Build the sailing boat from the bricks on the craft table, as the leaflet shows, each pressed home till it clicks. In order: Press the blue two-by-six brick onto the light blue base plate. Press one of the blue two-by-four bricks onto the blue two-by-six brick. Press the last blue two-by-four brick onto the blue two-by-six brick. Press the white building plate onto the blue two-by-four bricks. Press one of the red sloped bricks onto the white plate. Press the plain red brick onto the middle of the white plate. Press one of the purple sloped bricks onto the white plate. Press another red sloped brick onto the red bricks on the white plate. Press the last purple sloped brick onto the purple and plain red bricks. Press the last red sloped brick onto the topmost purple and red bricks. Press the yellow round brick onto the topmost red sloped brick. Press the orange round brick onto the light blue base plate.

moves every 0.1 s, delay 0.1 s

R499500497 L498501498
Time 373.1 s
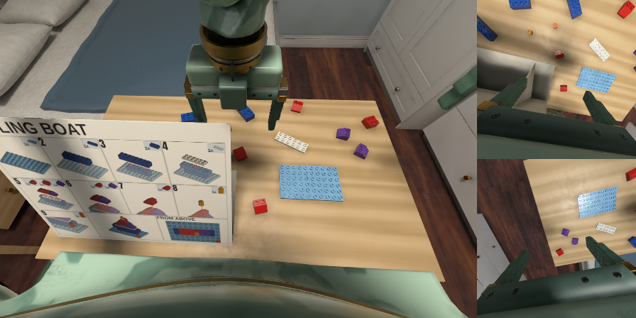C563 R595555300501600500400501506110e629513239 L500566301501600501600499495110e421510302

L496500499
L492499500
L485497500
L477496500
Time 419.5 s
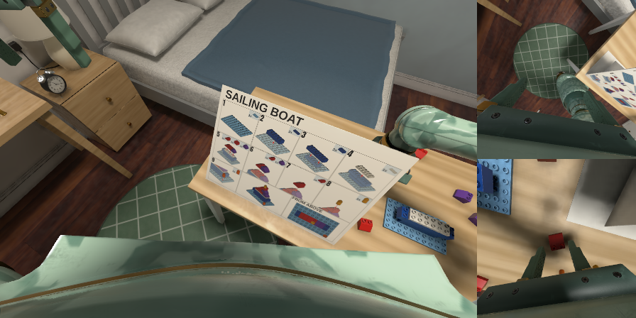C562 R597632309500600500400500499045e634551253 L423548320501600501600499495110e374514270

hold
hold
hold
R500507499
R500513499
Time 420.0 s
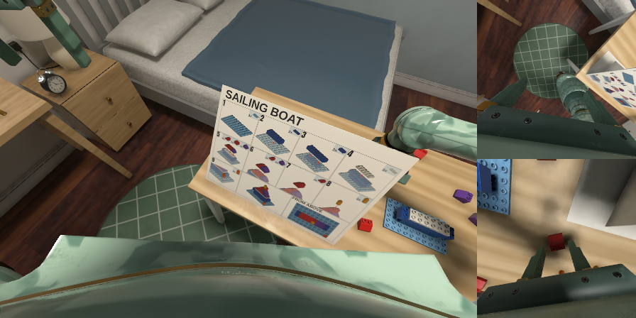C562 R597632309500600500400500499045e634551253 L423548320501600501600499495110e374514270

R500516500
R499516500
R499512500
R500507499500500500460
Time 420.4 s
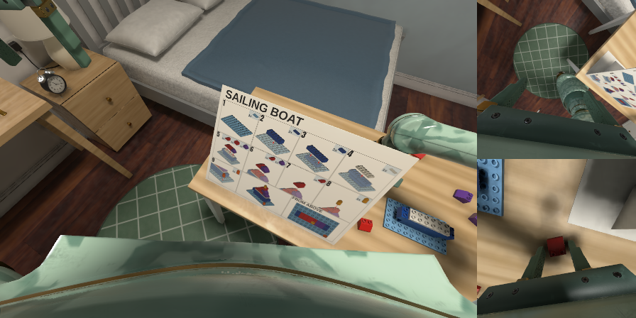C562 R597638309500600500400500499045e633554254 L423548320501600501600499495110e374514270

R501503499500500500460
R500502500500500500469
R500502500
R500500500
R501493499
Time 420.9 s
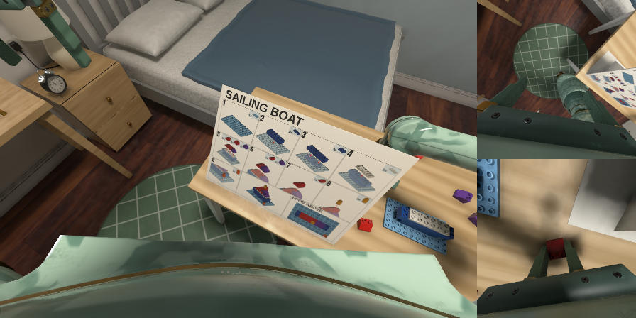C562 R597640309500600500400500499031e633555255 L423548320501600501600499495110e374515270

R503483497501498500500
R512473486500491500500
R523468475500482500500
R532472466500473501500
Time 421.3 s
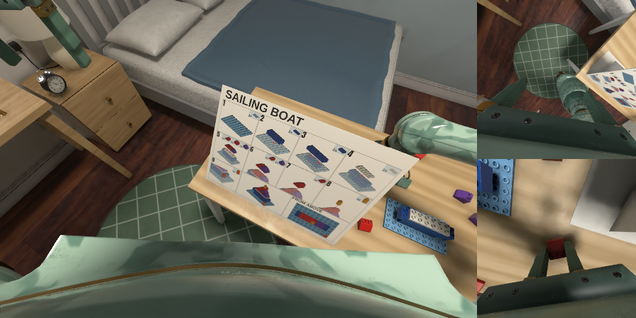C562 R599632306501600500400501493031e635550250 L423548320501600501600499495110e374514270

R537479461499467501500
R538485458499465500500
R539489457499464500500
R540493457500464500500
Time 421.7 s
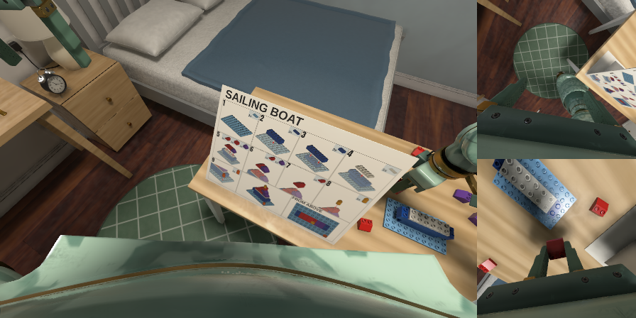C562 R614622290500600501414500449031e640537229 L423548320501600501600499495110e374515270

R540497457500466500500e493475454
R536503461500473500500e492482463
R530509468500482500500e493489474
R519512480499491500500
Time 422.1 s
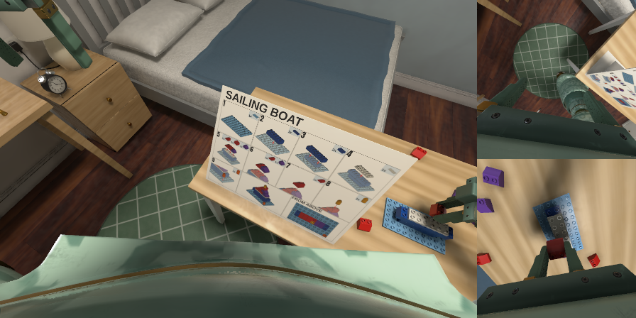C562 R631621273500600501447501415031e637528211 L423549321501600501600499495110e374515270

R509513491
R503512497
R500509499
R500506500
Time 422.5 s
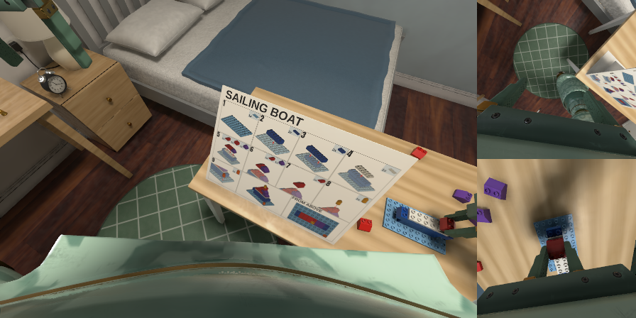C562 R637625267500600500454500411031e637527209 L423549320501600501600499495110e374515270

R500503500
hold
hold
hold
R501501500499500505500
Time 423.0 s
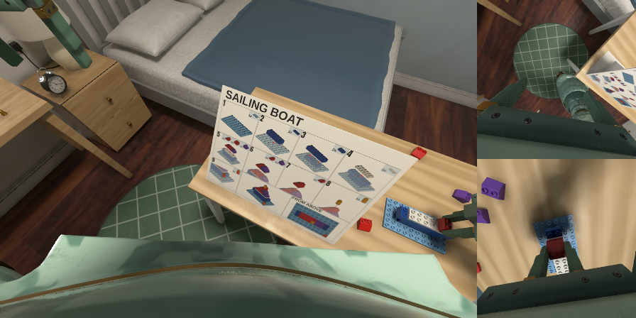C562 R637626267500600500454500411031e637528210 L423549320501600501600499495110e374515270

R501500501497500509500
R500500501498500507500
R499501500
R498501499
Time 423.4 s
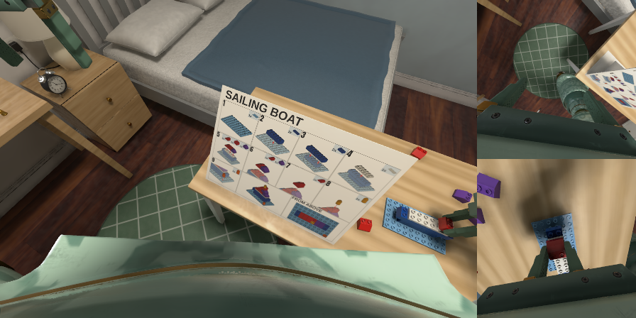C562 R637626267491600497455494411031e637528211 L423549320501600501600499495110e374515270

R497502499501500498500
R498503499502500494500
R499503499502500492500
R500505499502500495500
